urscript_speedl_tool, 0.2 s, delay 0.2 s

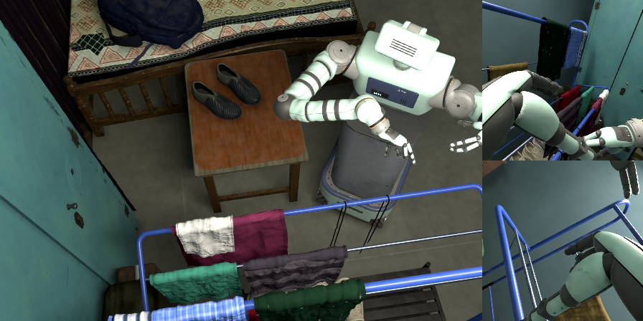R 424 1448 758, 19 86 -47, 71 -45 -54, 61, tips 13 -10 103, 13 89 104, 5 37 63. L 549 1279 744, -81 49 32, 44 14 89, 81, tips 13 10 103, 18 -89 104, 3 -89 105. Camera 2578, -6 88 47, 100 7 0

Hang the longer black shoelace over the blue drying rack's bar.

speedl(in_tool([0.001, -0.002, 0.000, 0.00, 0.00, 0.00]), a=5) # right
rq_move(63) # right
set_thumb([0.000, 0.000, 0.000]) # right
set_index([0.000, 0.000, 0.000]) # right
set_middle([0.000, 0.000, 0.000]) # right
speedl(in_tool([-0.001, -0.001, 0.000, 0.00, 0.00, 0.00]), a=5) # left
rq_move(0) # left
set_thumb([0.000, 0.000, 0.000]) # left
set_index([0.000, 0.000, 0.000]) # left
set_middle([0.000, 0.000, 0.000]) # left
